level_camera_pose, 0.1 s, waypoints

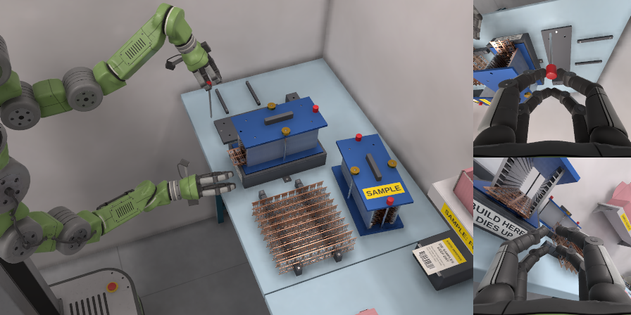R -56 1205 946, 99 -7 16, 7 -67 -74, 10, tips 19 -13 146, 18 13 146, -18 13 146, -18 -13 147. L -101 1028 1195, 41 91 7, -17 0 99, 12, tips 19 12 146, 18 -15 146, -18 -6 146, -18 4 146. Base. Camera 1278, -2 76 65, 100 3 0
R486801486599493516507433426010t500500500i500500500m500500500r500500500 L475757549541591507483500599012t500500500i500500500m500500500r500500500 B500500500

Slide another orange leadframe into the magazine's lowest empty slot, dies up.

R493805469600497501501487401011t500499500m500501500r500499500 L474757549541591507482501598000t500487494i499518492m500518491r500481489
